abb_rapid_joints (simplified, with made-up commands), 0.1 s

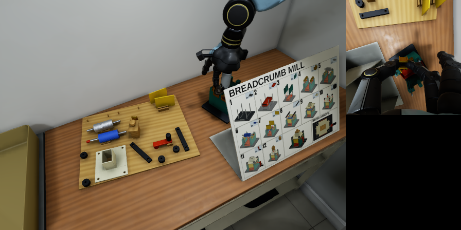R joints 52 53 57 114 -59 43 60, 676 -66 159, 10 10 -99, 93 -37 5, 9, tips 0 -19 175, 30 95 176, 0 14 177, -30 95 177. Torso joints 625. Base. Camera 220 311 653, 62 -25 -74, -45 -89 -8
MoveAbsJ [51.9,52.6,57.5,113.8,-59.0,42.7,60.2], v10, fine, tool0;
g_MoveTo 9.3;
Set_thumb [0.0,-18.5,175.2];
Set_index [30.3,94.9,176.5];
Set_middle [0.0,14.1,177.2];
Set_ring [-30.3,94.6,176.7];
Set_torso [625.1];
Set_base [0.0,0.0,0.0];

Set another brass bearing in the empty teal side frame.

MoveAbsJ [53.4,50.5,54.8,112.4,-56.1,40.0,70.3], v300, fine, tool0;
g_MoveTo 0.0;
Set_thumb [0.0,0.0,167.5];
Set_index [30.3,94.9,176.6];
Set_middle [0.0,-12.6,164.3];
Set_ring [-30.3,94.5,176.7];
